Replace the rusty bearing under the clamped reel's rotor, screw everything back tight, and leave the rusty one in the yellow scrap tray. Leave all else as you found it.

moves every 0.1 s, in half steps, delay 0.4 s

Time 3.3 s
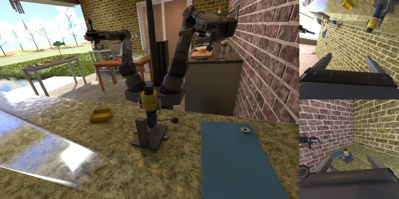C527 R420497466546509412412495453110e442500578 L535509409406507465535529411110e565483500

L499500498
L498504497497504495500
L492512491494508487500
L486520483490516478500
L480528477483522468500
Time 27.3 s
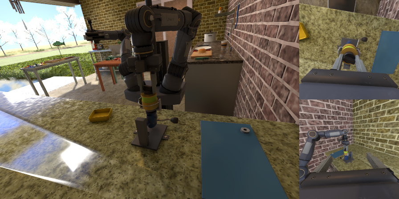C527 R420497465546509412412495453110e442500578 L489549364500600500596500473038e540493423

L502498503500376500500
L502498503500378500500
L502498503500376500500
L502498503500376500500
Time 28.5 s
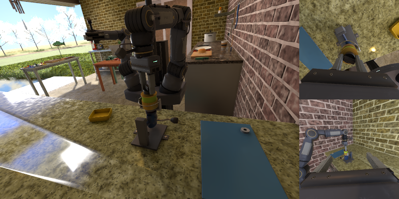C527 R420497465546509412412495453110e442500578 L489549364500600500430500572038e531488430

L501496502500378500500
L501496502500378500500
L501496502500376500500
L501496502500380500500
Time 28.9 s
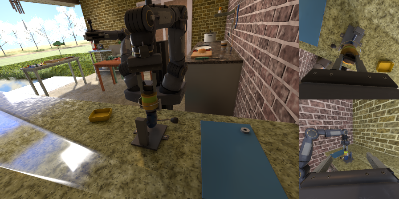C527 R420497465546509412412495453110e442500578 L489549364500600500400500490038e528487432

L502494503500376500500
L502494503500376500500e471498515
L502494503500376500500
L501494502500380500500
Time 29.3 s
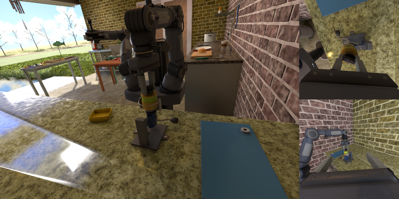C527 R420497465546509412412495453110e442500578 L489549364500600500445500417038e524487434

L501494502500390500500
L501494502500404500500
L501494502500438500500
L502494503500476500500
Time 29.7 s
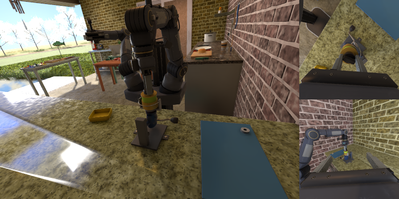C527 R420497465546509412412495453110e442500578 L489549364500600500532500405038e518486437

hold
L502494503500500500500
L502498503
hold
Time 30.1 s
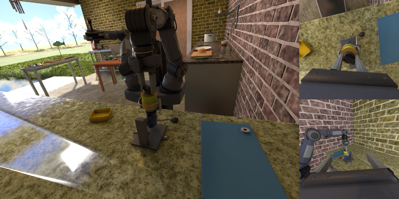C527 R420497465546509412412495453110e442500578 L489549364500600500578500438038e514487438

hold
hold
L501498502
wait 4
L501498502500500500512
hold
hold
hold
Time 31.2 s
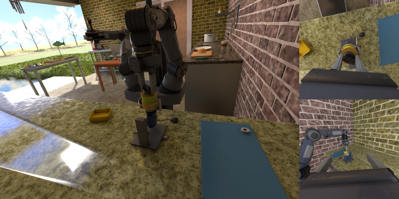C527 R420497465546509412412495453110e442500578 L489549364500600500579500438037e514487438

hold
L504500502
L504498502500516500500
L502496503500550500500
L501496502500584500500
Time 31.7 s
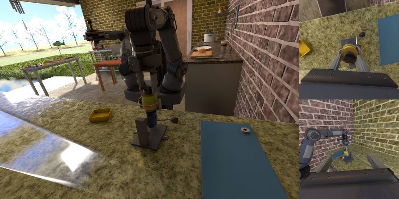C527 R420497465546509412412495453110e442500578 L488549364500600500579500438049e514487438

L503496501500608500500
L503498501498618501500
L504498502498622501500
L502500503500622500500
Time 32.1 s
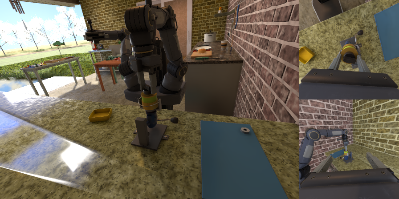C527 R420497465546509412412495453110e442500578 L488549364500600500561500421049e515487438

L503498501500624500500
L501500502500624500500
L501500502500624500500
L501498502500622500500
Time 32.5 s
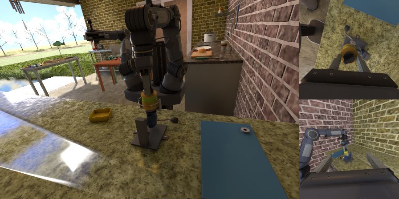C527 R420497465546509412412495453110e442500578 L489549364500600500481500402049e520486436

L503498501500620500500
L503500501500622500500
L501500502500622500500
L502498503500620500500
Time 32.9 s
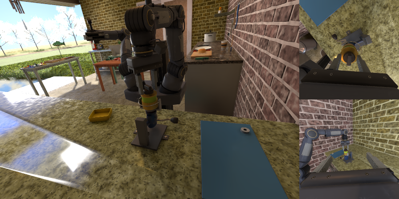C527 R420497465546509412412495453110e442500578 L489549364500600500411500454049e525487434

L502498503500624500500
L501500502500624500500
L501500502500622500500
L501500502498622501500
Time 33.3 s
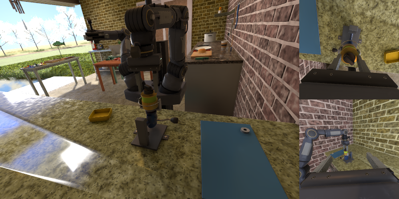C527 R420497465546509412412495453110e442500578 L489549364500600500409500541049e529487431

L501498502498624501500
L501498502500622500500
L501500502500624500500
L501500502500622500500
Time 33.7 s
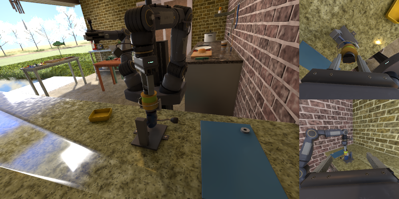C527 R420497465546509412412495453110e442500578 L489549364500600500475500597049e532489429

L504500502498624501500
L503498501498622501500
L501498502500622500500
L499500503499616498500
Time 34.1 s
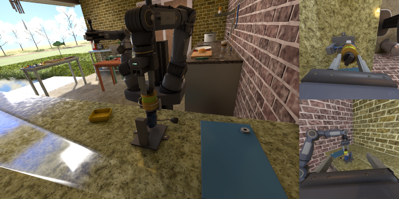C527 R420497465546509412412495453110e442500578 L489549364500600500560500580049e536490427

L501500502500606500500
L502498503500578500460
L503498501498538501460
L501498502498512501460
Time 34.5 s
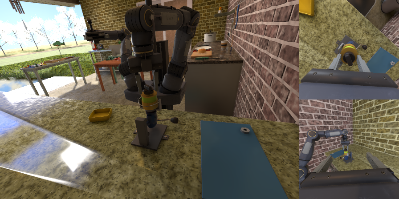C527 R420497465546509412412495453110e442500578 L489549364500600500600500504049e539492424

L501498502500500500500
L502500503500498500462
hold
L502500503500482500500
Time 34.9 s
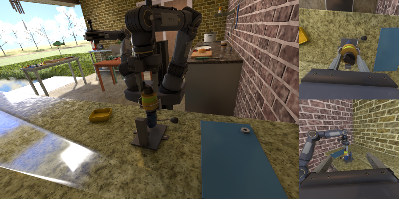C527 R420497465546509412412495453110e442500578 L489549364500600500591500458043e540493423

L502498503500450500500
L502498503502416499500
L502498503500392500500
L502498503500382500500
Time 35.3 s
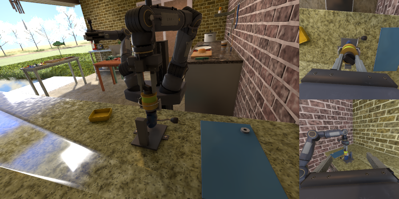C527 R420497465546509412412495453110e442500578 L489549364500600500592500460037e541493423

L502498503501378502500
L502498503501378502500
L502498503501376502500
L502498503501378502500
